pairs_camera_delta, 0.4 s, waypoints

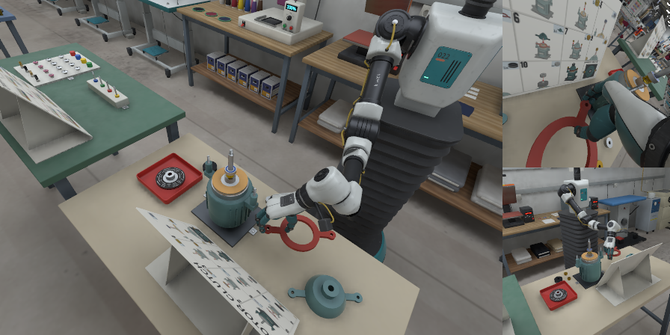R 70 178 749, -9 70 71, -99 -10 -2, 55, tips 15 12 125, 24 82 126, 6 82 125, -10 42 56, -22 41 51. Base. Camera 770, 8 -70 -71

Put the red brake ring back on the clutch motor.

position x=-61 y=-124 z=-81 rotation rx=-0.7 ry=+10.6 rz=+10.2 grip=-15 thumb thumb_x=+2 thumb_y=+33 thumb_z=-7 index index_x=-2 index_y=-17 index_z=-2 middle middle_x=+0 middle_y=-15 middle_z=-3 ring ring_x=+0 ring_y=+0 ring_z=+0 little little_x=+1 little_y=+0 little_z=+0 | base forward=+0 left=+0 turn_left=+0.0
